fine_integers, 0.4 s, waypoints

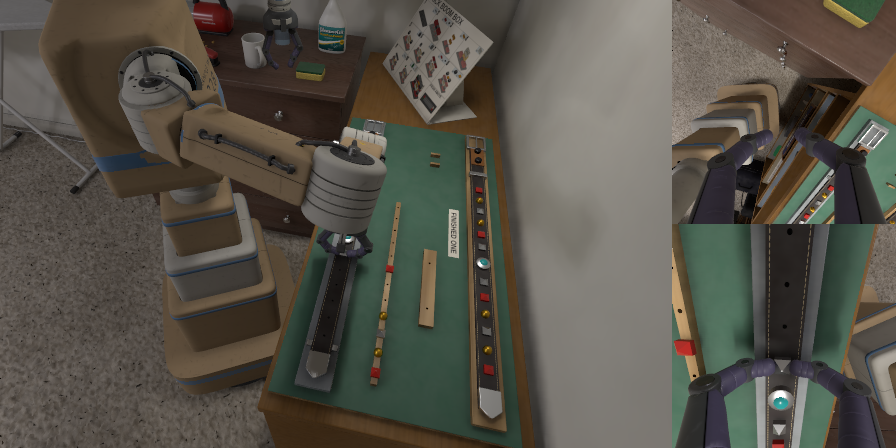R 310 -328 33, 0 0 -100, -87 49 0, 13, tips 0 -17 130, 0 13 130. L 308 235 213, 0 0 -100, 100 1 0, 25, tips 0 21 146, 0 -20 147. Base. Camera 102 -813 757, 23 61 -76, 95 -31 4
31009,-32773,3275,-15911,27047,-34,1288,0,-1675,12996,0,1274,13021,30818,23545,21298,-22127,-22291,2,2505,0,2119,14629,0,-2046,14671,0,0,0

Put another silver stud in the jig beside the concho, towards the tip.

30923,-32842,2827,-15823,27094,38,0,0,-1368,12867,0,874,12921,30823,23565,21293,-22122,-22286,-6,2486,0,2127,14628,0,-2036,14702,-9,-9,-3
